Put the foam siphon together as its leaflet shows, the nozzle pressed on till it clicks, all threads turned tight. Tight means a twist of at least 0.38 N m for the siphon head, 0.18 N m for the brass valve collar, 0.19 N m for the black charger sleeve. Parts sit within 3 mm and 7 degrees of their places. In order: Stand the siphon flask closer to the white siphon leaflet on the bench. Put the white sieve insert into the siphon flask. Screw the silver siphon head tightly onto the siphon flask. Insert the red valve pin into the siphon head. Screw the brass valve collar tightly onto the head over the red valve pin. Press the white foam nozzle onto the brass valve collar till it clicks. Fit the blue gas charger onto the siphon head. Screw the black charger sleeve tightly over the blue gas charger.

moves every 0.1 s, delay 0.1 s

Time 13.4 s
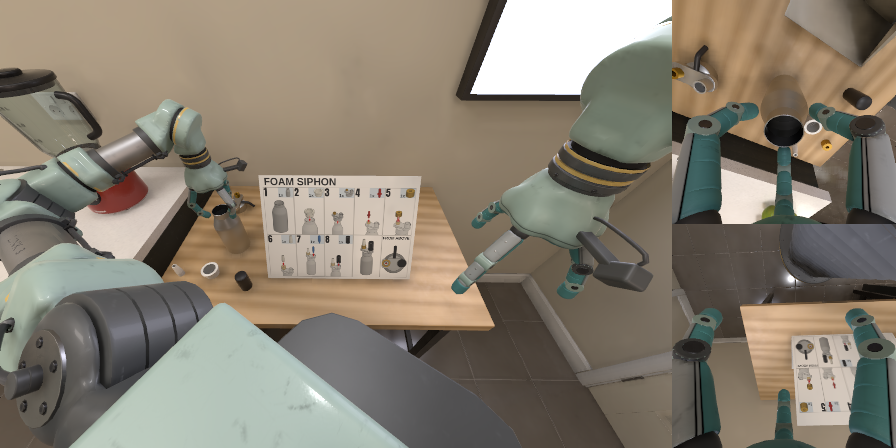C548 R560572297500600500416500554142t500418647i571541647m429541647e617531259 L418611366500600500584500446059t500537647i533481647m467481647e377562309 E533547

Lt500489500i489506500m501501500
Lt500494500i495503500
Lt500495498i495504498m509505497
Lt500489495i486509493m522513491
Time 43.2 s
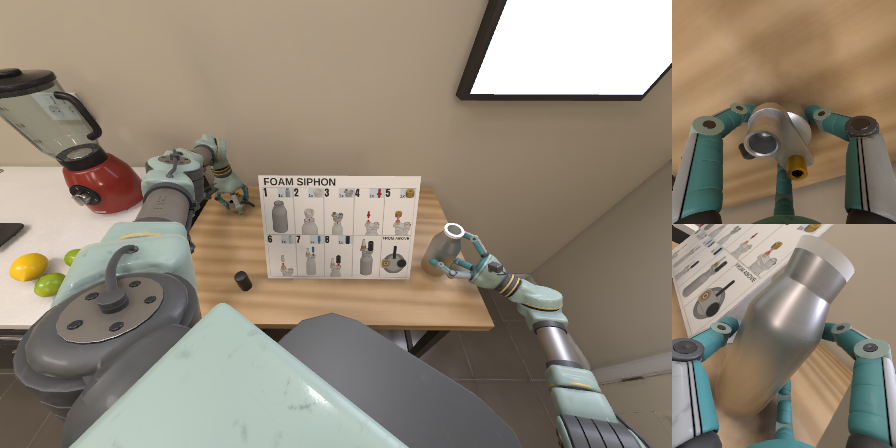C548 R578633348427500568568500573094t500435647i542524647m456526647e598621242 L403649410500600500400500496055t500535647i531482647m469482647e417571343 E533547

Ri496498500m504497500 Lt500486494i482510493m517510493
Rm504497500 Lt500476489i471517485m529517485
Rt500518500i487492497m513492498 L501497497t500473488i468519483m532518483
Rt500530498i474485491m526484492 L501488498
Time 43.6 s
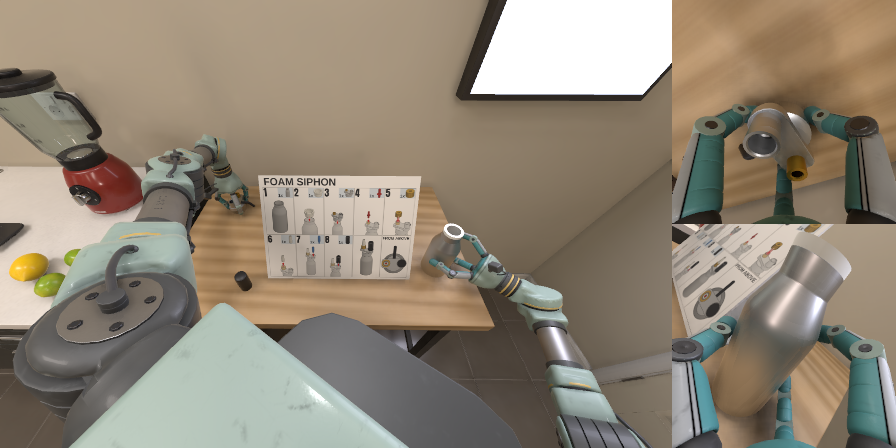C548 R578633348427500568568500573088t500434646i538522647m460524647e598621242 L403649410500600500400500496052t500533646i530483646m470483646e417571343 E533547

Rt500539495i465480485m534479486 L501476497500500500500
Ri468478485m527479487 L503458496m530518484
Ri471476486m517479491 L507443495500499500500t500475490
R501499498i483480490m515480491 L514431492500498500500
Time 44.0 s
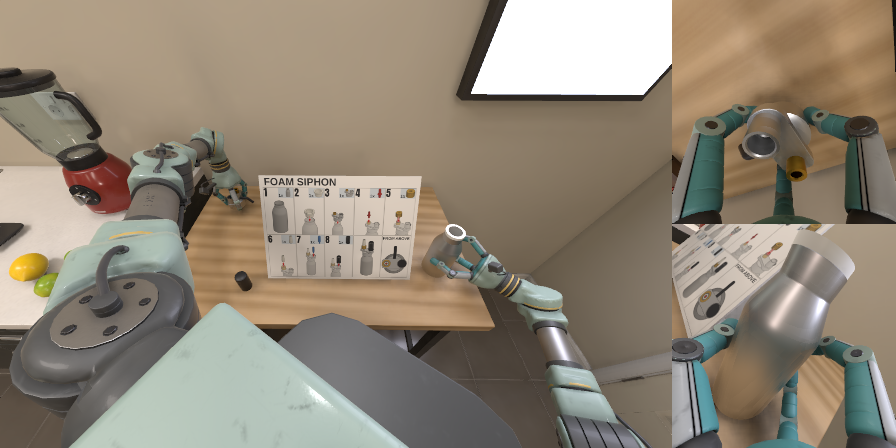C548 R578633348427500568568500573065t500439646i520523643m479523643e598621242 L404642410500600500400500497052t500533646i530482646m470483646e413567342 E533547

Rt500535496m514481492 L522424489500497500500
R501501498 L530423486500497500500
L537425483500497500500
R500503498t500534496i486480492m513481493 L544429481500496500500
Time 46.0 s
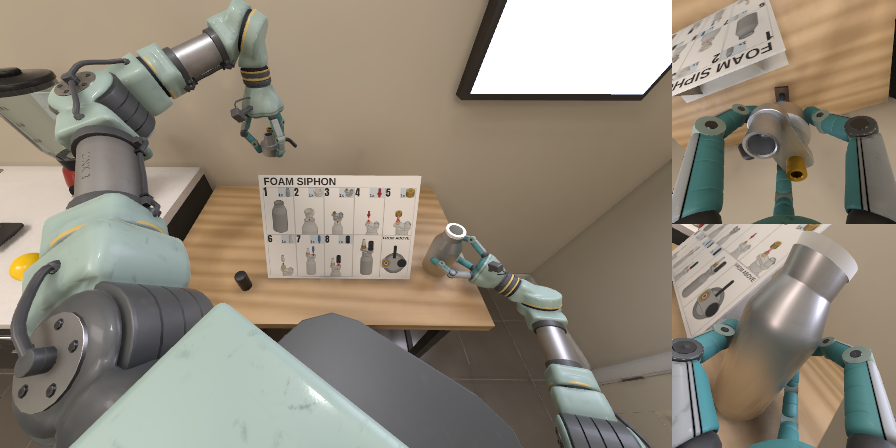C548 R578633348427500568568501573066t500439646i520523644m480524643e598621242 L456577390500600500402500482052t500533646i530483646m471483646e410536339 E533547

L546479481500497500500
L566473473500496500500
L574474470500496500500
L576479468500495500500
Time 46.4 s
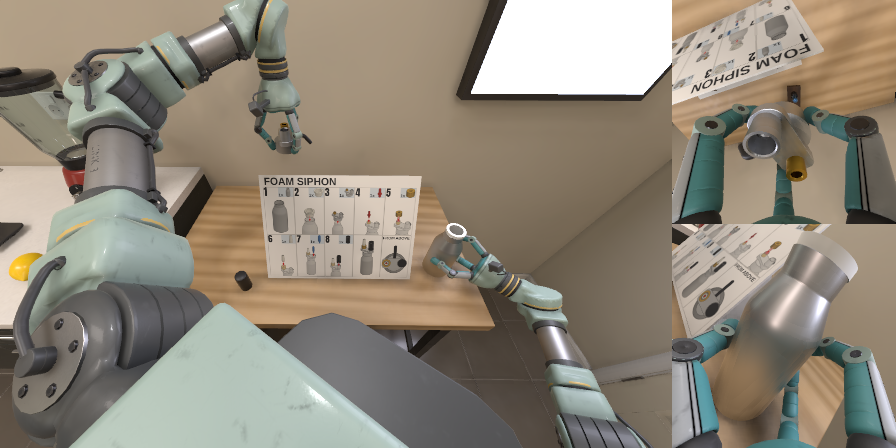C548 R578633348427500568568501573066t500439646i520523644m480524643e598621242 L470572385500600500402500479052t500533646i530483646m471483646e416533342 E533547

L577484468500495500500
L577490468500495500500
L578495468500495500500
L578499467500495499500
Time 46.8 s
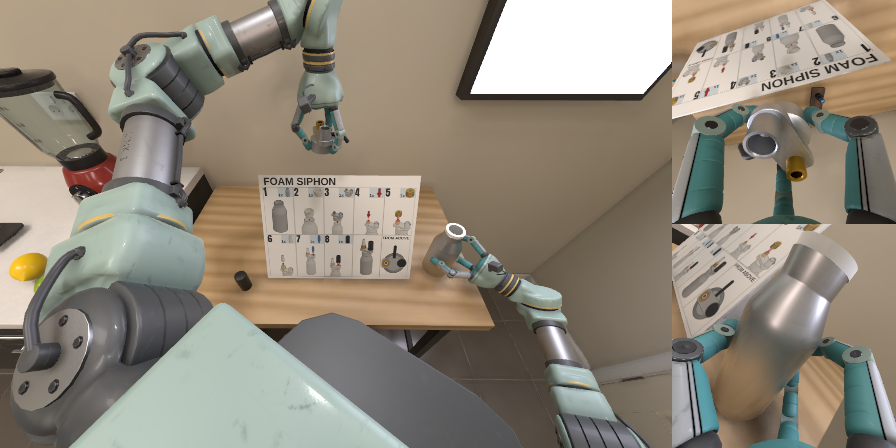C548 R578633349427500569568501573066t500439646i520523644m480524643e597621243 L494567376500600500403500474052t500533646i530483646m471482646e431529347 E533547

L578502467500495499500
L578505467500496499500
L578507467500496500500
L578509467500496500500
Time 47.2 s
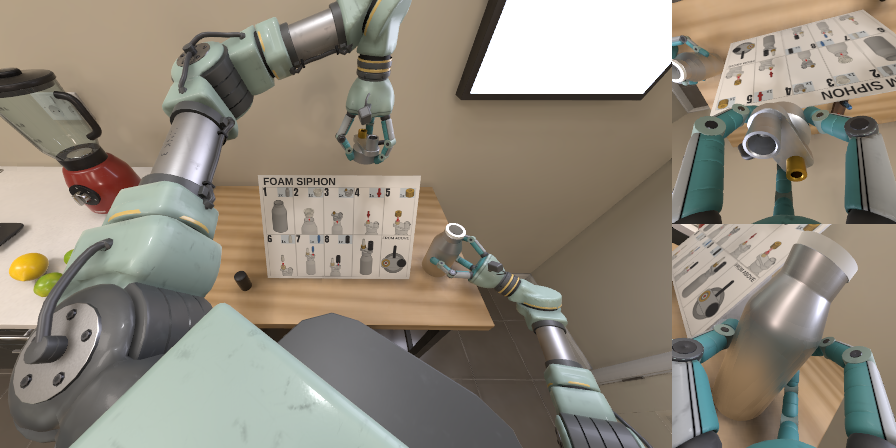C548 R578633348427500568568501573066t500439646i520523644m480524643e597621242 L518568366500600500405500469052t500533646i530483646m471482646e450529350 E533547

L578511468500496500500
L577514468500496499500
L575518469500496499500
L573523469500496499500
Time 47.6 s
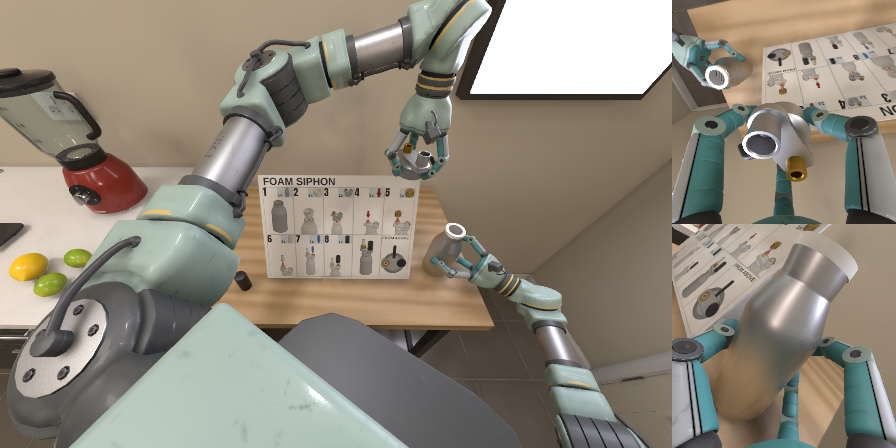C548 R578633348427500568568501573066t500439646i520523644m480524643e597621242 L546573356500600500407499464052t500533646i530483646m471482646e479532348 E533547

L570528471500497499500i469519483m530519484
L562534473500497499500
L552539478
L538541483500498500500
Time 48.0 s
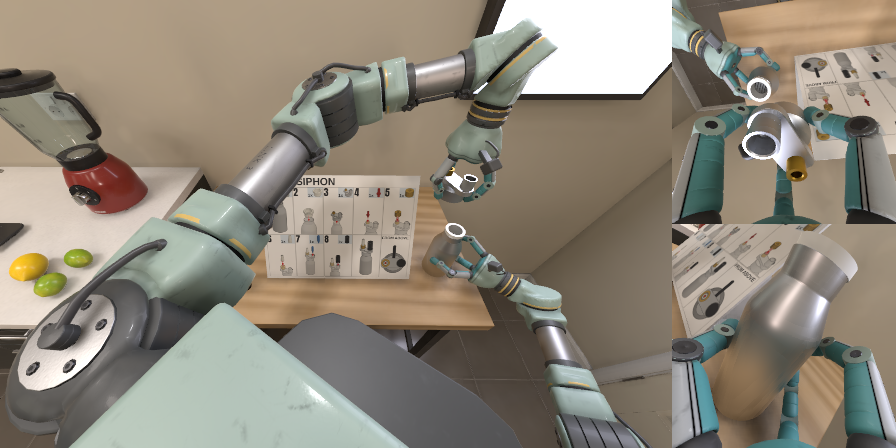C548 R577633348427499568568501573066t500439646i520523644m480524643e597621242 L567584347500600499408500461052t500533646i530483646m470483646e498539342 E533547

L525540489500498500500
L514533493
L506526496
L502515498
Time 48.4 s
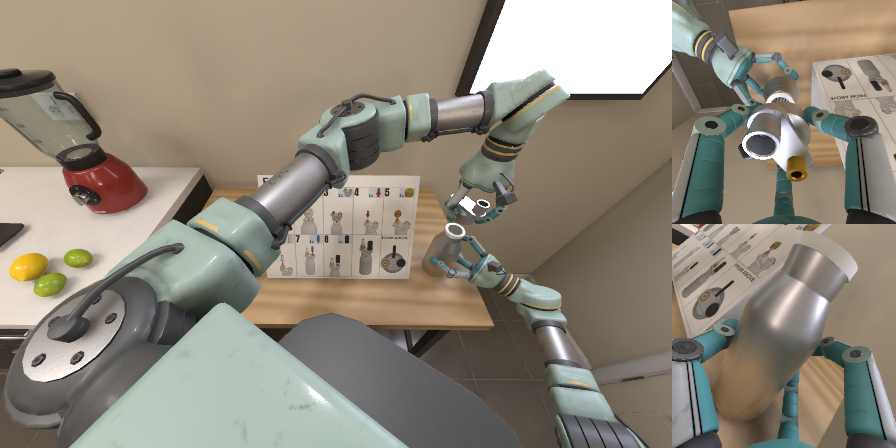C548 R577633349427499569569501573066t500439646i520523644m480524643e597621242 L573595345499600499409499459052t500533646i530483646m470483646e504545339 E533547

L500507499
hold
Ri489484494m507483495
hold
hold
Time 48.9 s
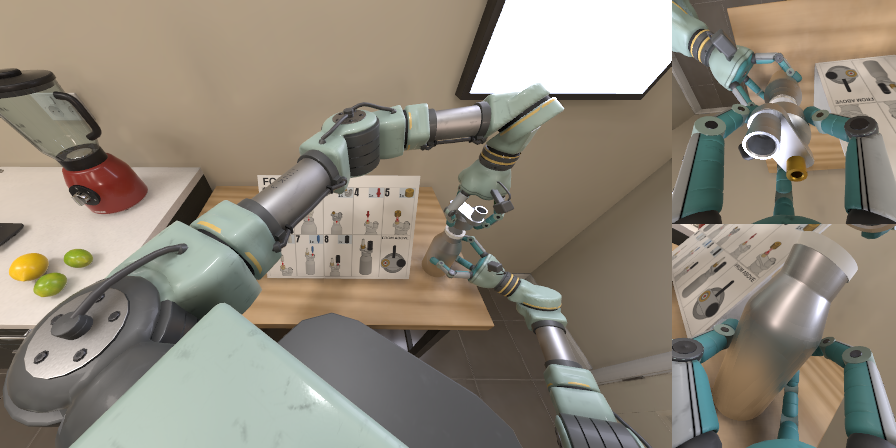C548 R577633348427499569569500573066t500439646i520524644m480524643e597621242 L574598344500600499409499459052t500533646i530483646m470483646e505548339 E533547

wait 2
L497499500
hold
L497499500
L498499500
hold
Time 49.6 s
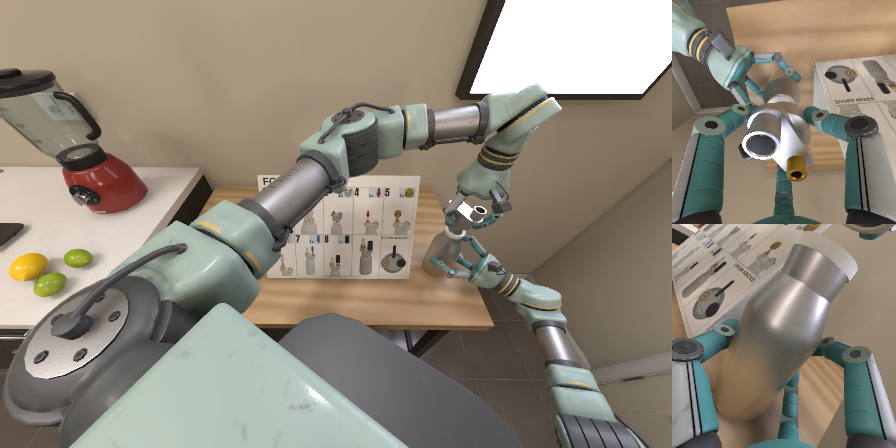C548 R577633348427499569568501573066t500439646i520524644m480524643e597621242 L574598345500600499409499459052t500533646i530483646m470483646e504548340 E533547

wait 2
L500500499501500499500
L501501498
L501503498
L500504499
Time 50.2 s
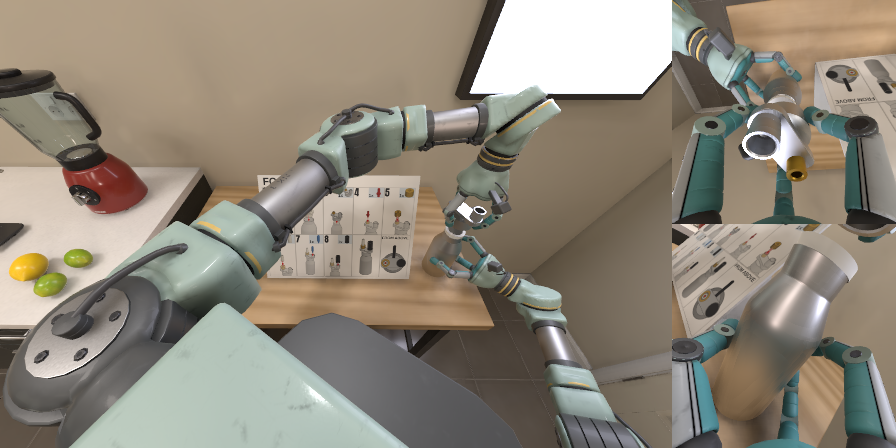C548 R577633348427499569569500573066t500439646i520524644m480524643e597621242 L574599345500600500409500459052t500533646i530483646m470483646e504549340 E533547

L500505499
L499505499
L499506499
L499506499
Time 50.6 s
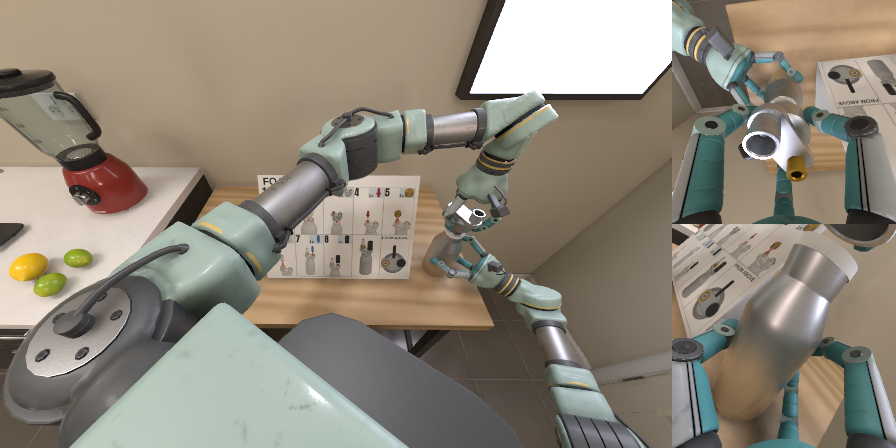C548 R577633348427499569569501573066t500439646i520524644m480524643e597621242 L574601345500600500409500459052t500533646i530483646m470483646e504551340 E533547

L499506500
L499505500
L499505499
L499505499
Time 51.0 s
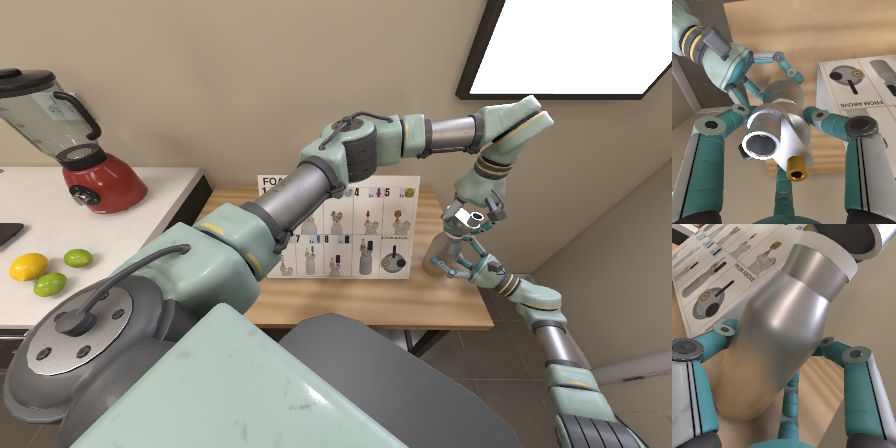C548 R577633348427499569568501573066t500439646i520524644m480524643e597621242 L574603345500600500409500459052t500533646i530483646m470483646e504552340 E533547

L499506499
L499506499
L499506499
L499506499
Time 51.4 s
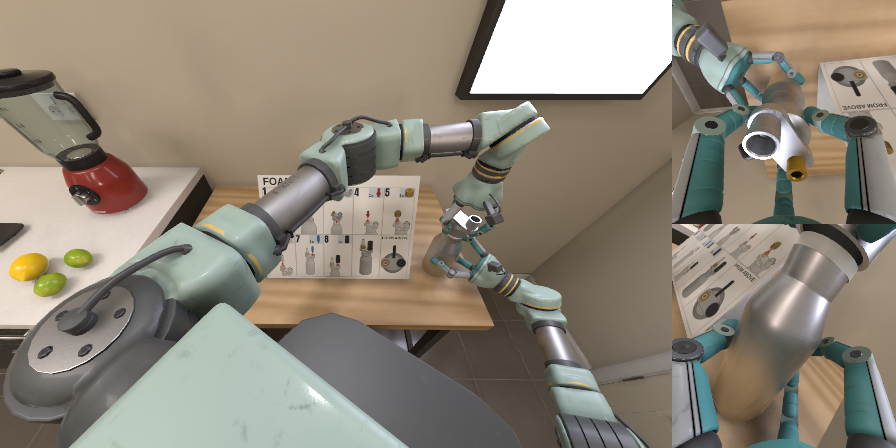C548 R577633349427499569568501573066t500439646i520524644m480524643e597621242 L574605345500600500409500459052t500533646i530483646m470483646e504553340 E533547

L499505500
L499505500
L498505499
L498506499
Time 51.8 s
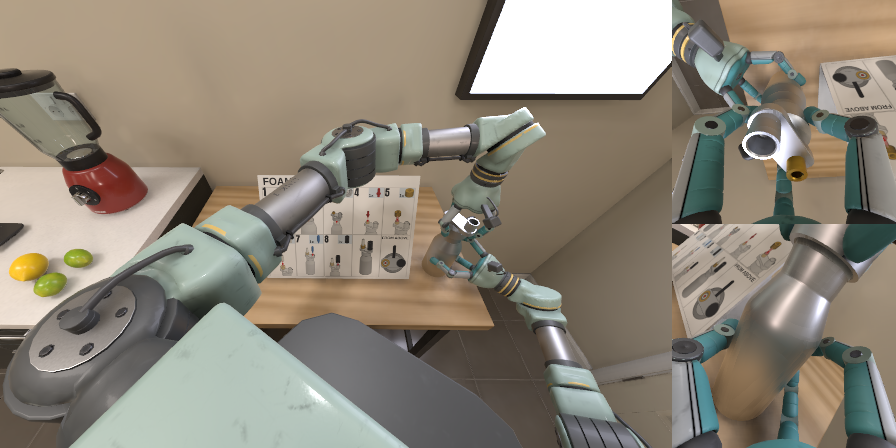C548 R577633348427499568568501573066t500439646i520524644m480524643e597621242 L574608345500600500409501459052t500533646i530483646m470483646e504555340 E533547

L499506499
L499505499
L499503499
Lt500476491i470520483
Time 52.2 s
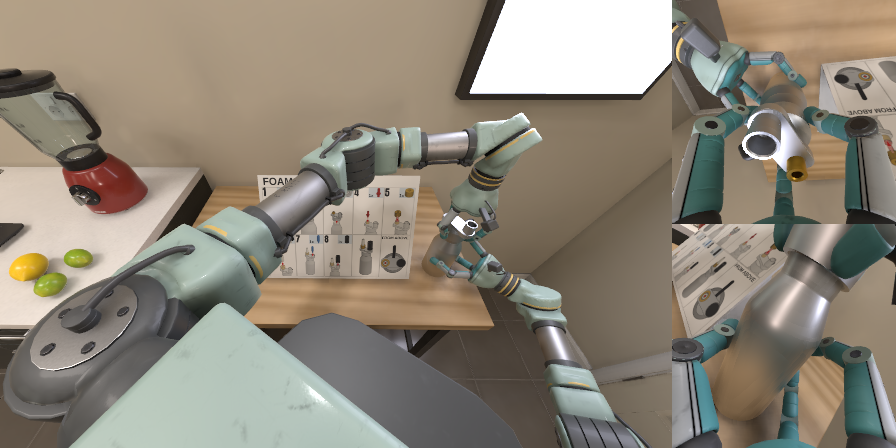C548 R577633348427499569569500573066t500439646i520524644m480524643e597621242 L574609345501600500409501459051t500533646i530483646m470483646e504556340 E533547

hold
R499499499500500500500 L499499500
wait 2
R499499499
hold
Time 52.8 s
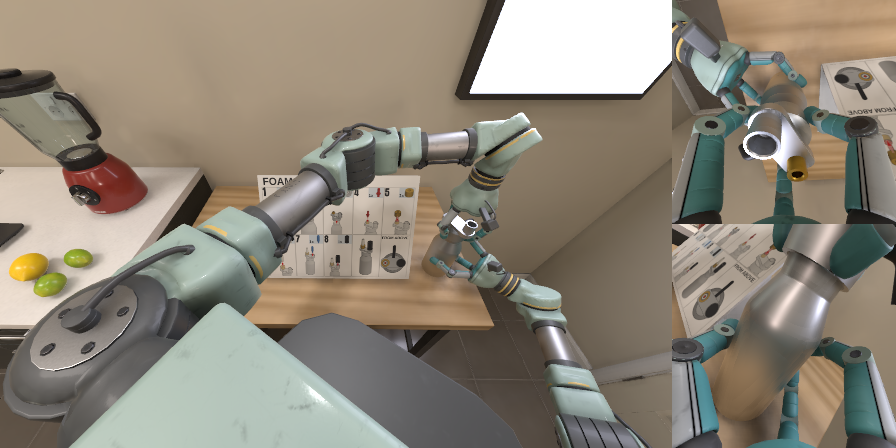C548 R577633349427499569569501573066t500439646i520523644m480524643e597621242 L574609345500600500409500459052t500533646i530483646m470483646e504556340 E533547

hold
L498499500500514500500
L498499500500530500500
L498499500500549500500
L498499500500563500500
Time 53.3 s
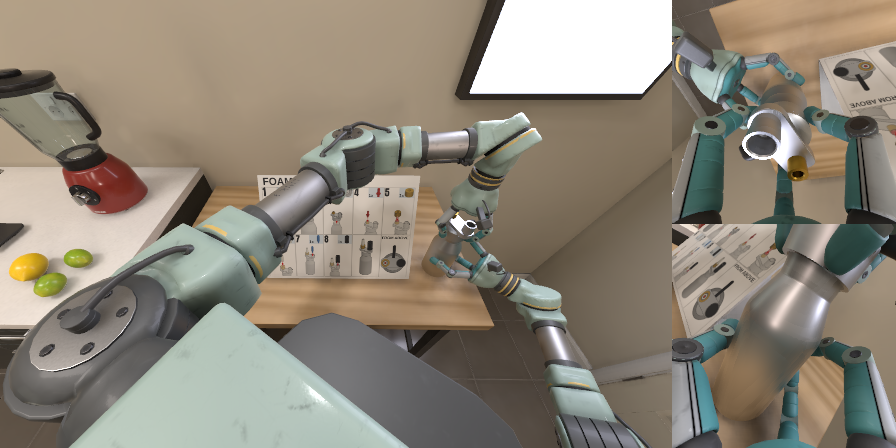C548 R577633349427499569569501573066t500439646i520523644m480524643e597621242 L574609345500600500403500476051t500533646i529483646m470484646e504556340 E533547

L498499500500571500500
L499499500500575500500
L499499500500576500500
Ri489485494m507482495 L499499500500576500500
